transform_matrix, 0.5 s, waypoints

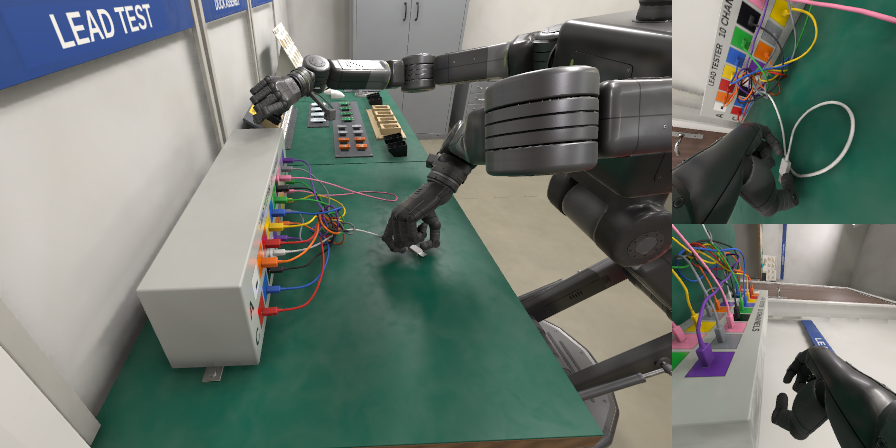R 731 -150 184, 83 31 -47, -13 92 38, 6, tips 17 32 106, 18 62 108, 6 43 74, -10 40 66, -21 39 59. L 409 105 1, -6 40 -91, -99 -15 0, 16, tips 17 -26 107, 17 -69 107, 6 -44 74, -10 -40 65, -22 -40 58. Base. Camera 572 622 431, -2 -83 -56, -100 4 -2
right matrix: -0.546 -0.132 0.827 0.731 0.249 0.917 0.311 -0.150 -0.800 0.376 -0.468 0.184; gripper: 0.006; thumb: 0.017 0.032 0.106; index: 0.018 0.062 0.108; middle: 0.006 0.043 0.074; ring: -0.010 0.040 0.066; little: -0.021 0.039 0.059
left matrix: 0.135 -0.989 -0.064 0.409 -0.903 -0.149 0.403 0.105 -0.408 0.003 -0.913 0.001; gripper: 0.016; thumb: 0.017 -0.026 0.107; index: 0.017 -0.069 0.107; middle: 0.006 -0.044 0.074; ring: -0.010 -0.040 0.065; little: -0.022 -0.040 0.058
base: 0.000 0.000 0.000

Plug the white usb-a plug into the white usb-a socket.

right matrix: -0.546 -0.132 0.827 0.731 0.249 0.917 0.311 -0.151 -0.800 0.376 -0.468 0.184; thumb: 0.017 0.031 0.107; middle: 0.006 0.043 0.073
left matrix: 0.135 -0.989 -0.064 0.409 -0.903 -0.149 0.403 0.104 -0.408 0.003 -0.913 0.006; gripper: 0.015; thumb: 0.017 -0.025 0.107; index: 0.016 -0.069 0.107; ring: -0.010 -0.040 0.066; little: -0.021 -0.039 0.060
